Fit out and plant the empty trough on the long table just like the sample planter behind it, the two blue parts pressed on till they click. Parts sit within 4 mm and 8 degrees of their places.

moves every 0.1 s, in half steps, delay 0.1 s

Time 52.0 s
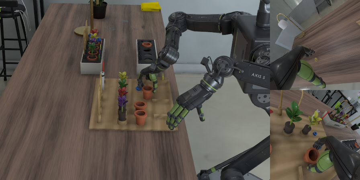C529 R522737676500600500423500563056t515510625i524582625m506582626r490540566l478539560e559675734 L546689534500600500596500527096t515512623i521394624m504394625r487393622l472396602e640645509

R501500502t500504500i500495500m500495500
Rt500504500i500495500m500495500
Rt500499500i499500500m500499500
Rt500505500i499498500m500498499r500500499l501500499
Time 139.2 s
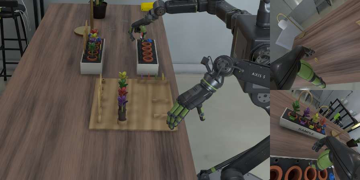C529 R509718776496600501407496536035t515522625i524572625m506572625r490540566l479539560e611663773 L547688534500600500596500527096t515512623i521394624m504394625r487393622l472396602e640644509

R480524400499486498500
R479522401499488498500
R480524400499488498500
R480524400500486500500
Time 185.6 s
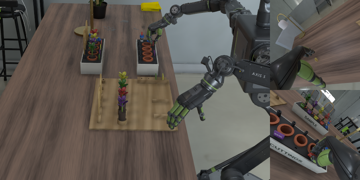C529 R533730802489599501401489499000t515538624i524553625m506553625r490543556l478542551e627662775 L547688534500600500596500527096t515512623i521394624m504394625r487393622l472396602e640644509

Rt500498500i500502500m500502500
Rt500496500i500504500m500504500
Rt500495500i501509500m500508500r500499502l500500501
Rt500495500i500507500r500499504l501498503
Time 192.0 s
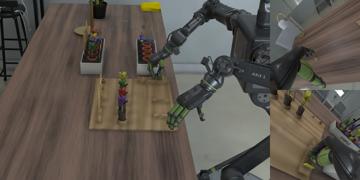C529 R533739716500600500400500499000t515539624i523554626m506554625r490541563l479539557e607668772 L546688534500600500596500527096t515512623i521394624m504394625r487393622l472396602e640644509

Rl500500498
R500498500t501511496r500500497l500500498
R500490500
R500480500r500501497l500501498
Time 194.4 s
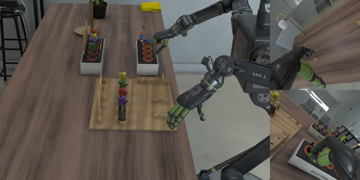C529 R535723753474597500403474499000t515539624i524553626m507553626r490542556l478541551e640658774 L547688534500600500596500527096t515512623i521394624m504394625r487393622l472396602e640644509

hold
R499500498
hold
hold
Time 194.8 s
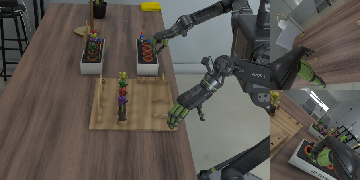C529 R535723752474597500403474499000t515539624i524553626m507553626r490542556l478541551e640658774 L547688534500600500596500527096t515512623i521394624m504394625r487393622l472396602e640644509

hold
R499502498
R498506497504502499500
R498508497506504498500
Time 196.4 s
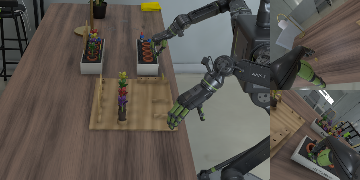C529 R535726752488599504401488500000t515539624i524553626m507553626r490542556l478541551e635659774 L547688534500600500596500527096t515512623i521394624m504394625r487393622l472396602e640644509

R489504498499500488500i499494498m499493497r500501500
R493506497
R497506499
R500508500
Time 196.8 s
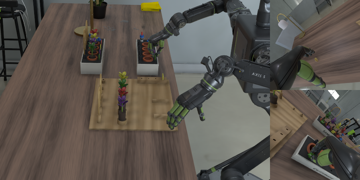C529 R533728752495600504400495500000t515539624i524553626m506553626r490543556l478541551e630660775 L547688534500600500596500527096t515512623i521394624m504394625r487393622l472396602e640644509

R499508498500500500500
R499508498
hold
R500502500
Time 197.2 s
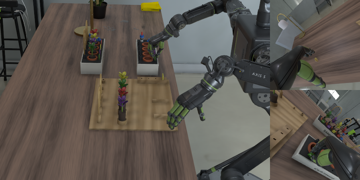C529 R533729752495600504400495500000t515539624i524553626m506553626r490543556l478541551e629660775 L547688534500600500596500527096t515512623i521394624m504394625r487393622l472396602e640644509

hold
hold
hold
Rt500506498i499497499m500496498
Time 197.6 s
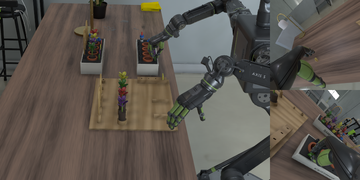C529 R533729752495600504400495500000t515539624i524553626m506553626r490543556l478541551e629660775 L547688534500600500596500527096t515512623i521394624m504394625r487393622l472396602e640644509

Rt500501500i500499500m500499500
Rt500498500i500502500m500502500
Rt500496500i500504500m500504500
Rt500494500i500510500m500508500r500499502l500499501
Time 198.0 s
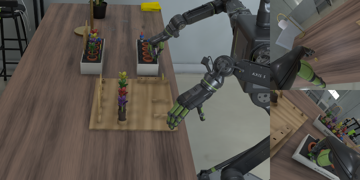C529 R533729752495600504400495500003t515536624i524554626m507554626r490543556l478541551e629660775 L547688534500600500596500527096t515512623i521394624m504394625r487393622l472396602e640644509

Ri500507500m500507500l500499503
Rt500499500m500504499r500498506l501498506
Ri500500499r500499504
hold
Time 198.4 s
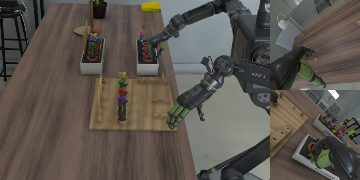C529 R533729752495600504400495500014t515533624i524561626m507561625r490541561l479539556e629660775 L547688534500600500596500527096t515512623i521394624m504394625r487393622l472396602e640644509

Rr500500502l500500503
Rl500500502
Rr500500502
Rr500500502l500500501
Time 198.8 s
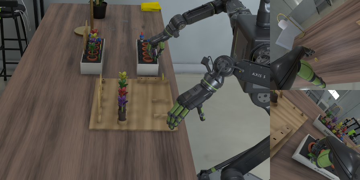C529 R533729752495600504400495500013t515533624i524561625m507561625r490541563l478539558e629660775 L547688534500600500596500527096t515512623i521394624m504394625r487393622l472396602e640644509

R500496500
R500490500r500500502
R500484500
R499476498r500499501
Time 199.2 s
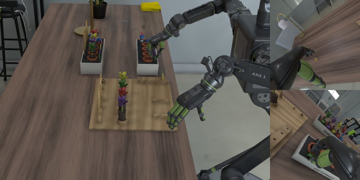C529 R534728752495600504400495500013t515533624i524561625m507561625r490541566l478539559e630660775 L547688534500600500596500527096t515512623i521394624m504394625r487393622l472396602e640644509

R500474490
R506478474498500497500
R512488453
R518502427498500497500
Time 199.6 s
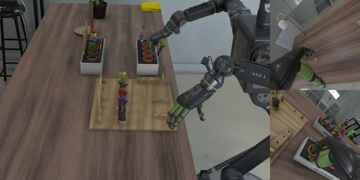C529 R534724748496600503400496500013t515533624i524561625m507561625r490540566l478539559e630660775 L547688534500600500596500527096t515512623i521394624m504394625r487393622l472396602e640644509

R523514409498500497500
R526520403498500497500
R524524407
R522528415498498497500
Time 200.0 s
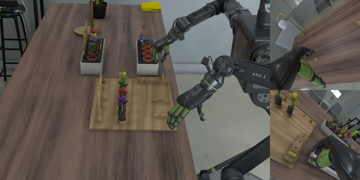C529 R539727729498600501400498500013t515533624i524561625m507561625r490540566l478539559e625661775 L547688534500600500596500527096t515512623i521394624m504394625r487393622l472396602e640644509

R517526433
R511522459499500498500
R505516482499500498500
hold
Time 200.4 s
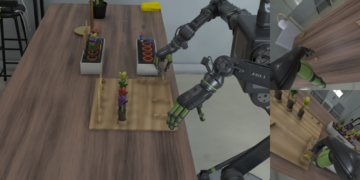C529 R542732716499600500400499499013t515533624i524561625m507561625r490540566l478539559e616665774 L547688534500600500596500527096t515512623i521394624m504394625r487393622l472396602e640644509

R500500500
hold
hold
hold
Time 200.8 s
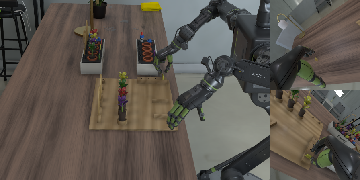C529 R543733716500600500400500499013t515533624i524561625m507561625r490540566l478539559e616666774 L547688534500600500596500527096t515512623i521394624m504394625r487393622l472396602e640644509

hold
hold
R499500503
hold
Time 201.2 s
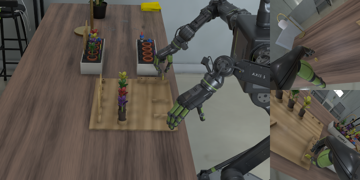C529 R543733716500600500400500499013t515533624i524561625m507561625r490540566l478539559e616666774 L547688534500600500596500527096t515512623i521394624m504394625r487393622l472396602e640644509

hold
hold
R500506500
R500512500
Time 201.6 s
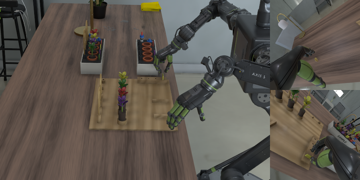C529 R542733716500600500400500499013t515533624i524561625m507561625r490540566l478539559e616666774 L547688534500600500596500527096t515512623i521394624m504394625r487393622l472396602e640644509

R500520500502500499500
R500526500
R500524500
R501516502
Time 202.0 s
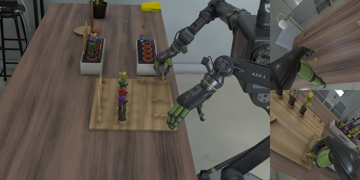C529 R542738716500600501400500499013t515533624i524561625m507561625r490540566l478539559e614667773 L547688534500600500596500527096t515512623i521394624m504394625r487393622l472396602e640644509

hold
hold
hold
Rt500505500i500496500m500496500
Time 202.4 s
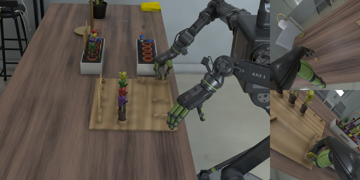C529 R543739716500600501400500499013t515533624i524561625m507561625r490540566l478539559e614667773 L547688534500600500596500527096t515512623i521394624m504394625r487393622l472396602e640644509

hold
Rt500505500i499495500m500496500
Rt500504500i499495500m500496500
R500500500t500504500i500495500m500496500
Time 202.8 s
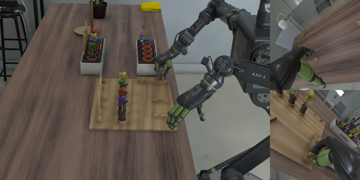C529 R543739716500600501400500499004t515538624i524557625m507557625r490540566l478539559e614667773 L547688534500600500596500527096t515512623i521394624m504394625r487393622l472396602e640644509

Rt500501500i500495500m500495500
Rt501503498i500499499m500499499
Rt501508497i499498498m499498498r500501498l501500499
Rt502514495i499497498m499497498r500500497l501501497
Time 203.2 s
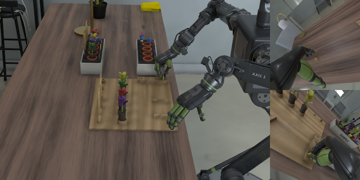C529 R543739716500600501400500499001t515538624i524554625m507555625r490540566l478539559e614667773 L547688534500600500596500527096t515512623i521394624m504394625r487393622l472396602e640644509

Rt501512496i499495498
Rm500496498r500500497l501500497
Rt501510497i498494498r500500497l500500498
Rm500495498l500500498
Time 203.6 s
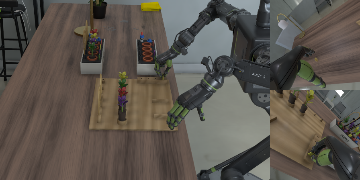C529 R543739716500600501400500499000t515540624i524555625m506555625r491540562l479540556e614667773 L547688534500600500596500527096t515512623i521394624m504394625r487393622l472396602e640644509

Rr500500497l500500498
hold
R498494501r500501497l500501498
R498486501
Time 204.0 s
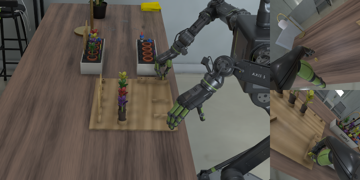C529 R543739716500600501400500499000t515540624i523555625m507555625r491540559l479540553e614667773 L547688534500600500596500527096t515512623i521394624m504394625r487393622l472396602e640644509

R500476500
R502468499r499501499l500501499
R506462508498500501500
R515460526499500506500
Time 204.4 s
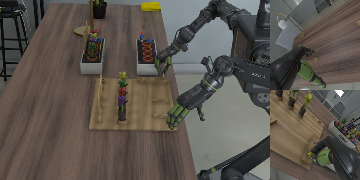C529 R543734716500600501400500499000t515540624i523555625m507555625r490541557l478541552e615666774 L547688534500600500596500527096t515512623i521394624m504394625r487393622l472396602e640644509

R526466552498500508500r500501499
R534476578500500510500e608462506
R529484596501500512500
R515486604498500511500
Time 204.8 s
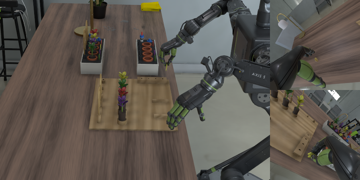C529 R548727729494600500400494499000t515540624i523555625m507555625r490542556l478542551e631659775 L547688534500600500596500527096t515512623i521394624m504394625r487393622l472396602e640644509

R501486608498500508500
R491486608500500507500
R486488604500500507500
R481486604501500509500e511480495
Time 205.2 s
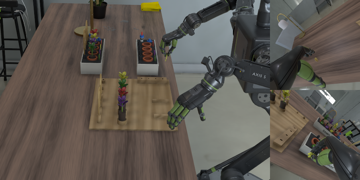C529 R549725752487599500401487499000t515540624i523555625m507555625r490542556l478542551e646652772 L547688534500600500596500527096t515512623i521394624m504394625r487393622l472396602e640644509

R476484603501500512500e499490498
R468484602501500512500e488504503
R458490591500500510500
R450496575500498510500
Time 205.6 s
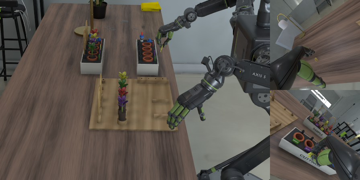C529 R543721775479598500402479500000t515540624i523555625m507555625r490542556l478542551e646650772 L547688534499600500596500527096t515512623i521394624m504394625r487393622l472396602e640644509

R455502555501498509500
R473510531
R487512513501500502500
hold
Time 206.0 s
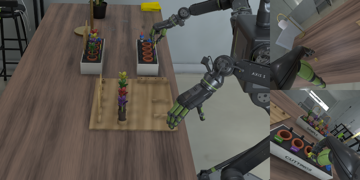C529 R535723785475597500403475499000t515540624i523555625m507555625r490542556l478542551e640656774 L547688534500600500596500527096t515512623i521394624m504394625r487393622l472396602e640644509

R500500500
hold
hold
hold
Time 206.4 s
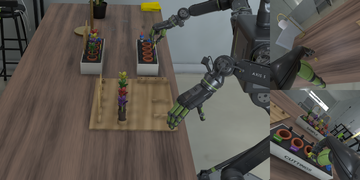C529 R535723786474597500403474499000t515540624i523555625m507555625r490542556l478542551e640657774 L547688534500600500596500527096t515512623i521394624m504394625r487393622l472396602e640644509

hold
hold
hold
hold
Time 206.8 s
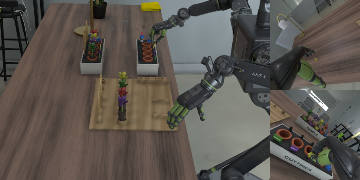C529 R535723786474597500403474499000t515540624i523555625m507555625r490542556l478542551e640657774 L547688534500600500596500527096t515512623i521394624m504394625r487393622l472396602e640644509

R499498496
hold
hold
hold
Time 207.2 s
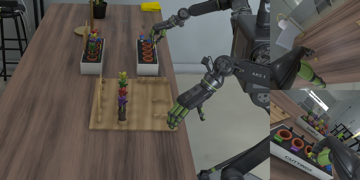C529 R535723785474597500403474499000t515540624i523555625m507555625r490542556l478542551e640657774 L547688534500600500596500527096t515512623i521394624m504394625r487393622l472396602e640644509

R500502500
R502506499503502498500
R501508497505504497500
R498506497
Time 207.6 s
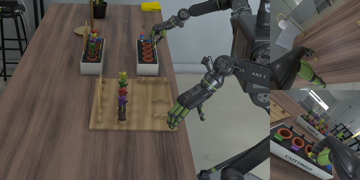C529 R535725785476597502403476500000t515540624i523555625m507555625r490542556l478542551e639656774 L547688534500600500596500527096t515512623i521394624m504394625r487393622l472396602e640644509

R499506498
R503504501
R506500498
R506500498t500509497m499495497r500501499l500500499
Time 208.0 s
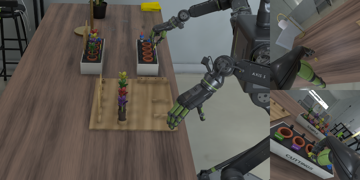C529 R536725785476597502403476500000t515540624i523555625m507555625r490542556l478542551e639656774 L547688534500600500596500527096t515512623i521394624m504394625r487393622l472396602e640644509

R504500499
R503500501499500496500
R499500498500498490500
R492500498500498483500
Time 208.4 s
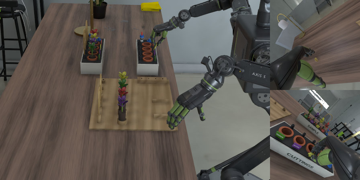C529 R537726785479598502402479500000t514540624i523555625m506555624r490543556l478542550e639656774 L547688534500600500596500527096t515512623i521394624m504394625r487393622l472396602e640644509

R486500500501500480500
R486502500501502480500
R484502498500500483500
R487502499501500487500
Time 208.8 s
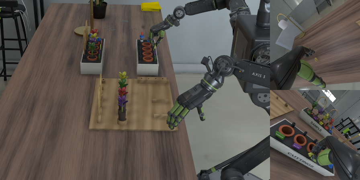C529 R535726785492600502400492500000t514540624i523554625m506555624r490543556l478542550e634657774 L547688534500600500596500527096t515512623i521394624m504394625r487393622l472396602e640644509

R492504498500500493500
R497506499
R499508498
R500508500
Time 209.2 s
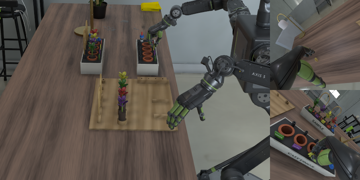C529 R533728785496600502400496500000t514540624i523554625m506555624r490543556l478542550e631658775 L547688534500600500596500527096t515512623i521394624m504394625r487393622l472396602e640644509

R500508500
R500506500
hold
hold
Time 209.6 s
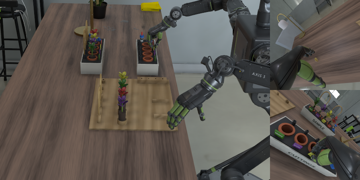C529 R533729785496600502400496500000t514540624i523554625m506555624r490543556l478542550e630659775 L547688534500600500596500527096t515512623i521394624m504394625r487393622l472396602e640644509

Ri499495499m500497499
Rt500504498i500498499m500498499
Rt500499500i500501500m500501500
Rt500497500i500503500m500502500
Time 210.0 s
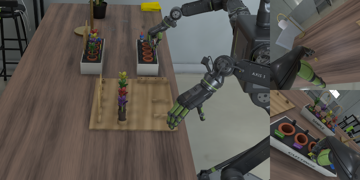C529 R533729785496600502400496500001t514539624i523554625m506555625r490543556l478542550e630659775 L547688534500600500596500527096t515512623i521394624m504394625r487393622l472396602e640644509

Rt500496500i500505500m500504500
Rt500496500m500504500
Rt500496500i500503500m500502500r500499502l500499501
Rt501497500m500501500r500498506l501498505
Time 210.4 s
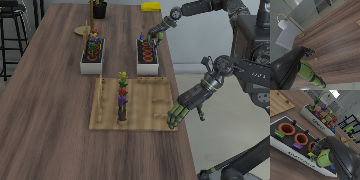C529 R533729785496600502400496500009t514535624i523559625m506559625r490543556l478542551e630659775 L547688534500600500596500527096t515512623i521394624m504394625r487393622l472396602e640644509

Ri500501500m500501500r500499504l500499504
Rr500497504l500500505
Rr500499505l500499504
Rl501499504
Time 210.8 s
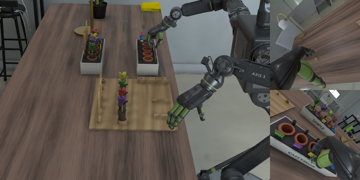C529 R533729785496600502400496500013t515533624i523560625m506560625r490540561l478540556e630659775 L547688534500600500596500527096t515512623i521394624m504394625r487393622l472396602e640644509

Rr500501503
Rr500500502
R499496498l500500501
R499490498
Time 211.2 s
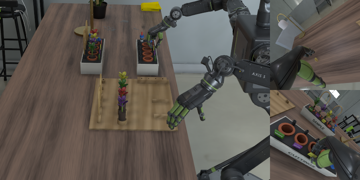C529 R533729785496600502400496500013t515533624i523561625m506561625r490540566l479539559e630659775 L547688534500600500596500527096t515512623i521394624m504394625r487393622l472396602e640644509

R499480498
R502474499
R502466499
R499458498
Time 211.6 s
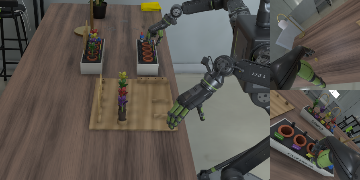C529 R534725785496600502400496500013t515533624i523561625m506561625r490540566l478539560e631658775 L547688534500600500596500527096t515512623i521394624m504394625r487393622l472396602e640644509

R499460498
R499468498
R499482498
R500492500
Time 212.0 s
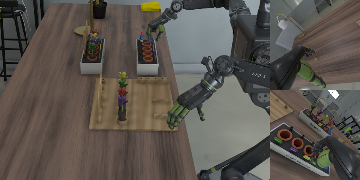C529 R533718785496600502400496500013t515533624i523561625m506561625r490540566l478539560e633657774 L547688534500600500596500527096t515512623i521394624m504394625r487393622l472396602e640644509

R500498500
hold
hold
B501505507
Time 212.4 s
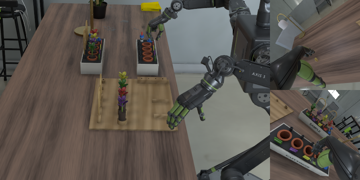C529 R534717785496600502400496500013t515533624i523561625m506561625r490540566l478539560e633657774 L547688534500600500596500527096t515512623i521394624m504394625r487393622l472396602e640644509

B502516522
B502528540
B502537553
B503541558
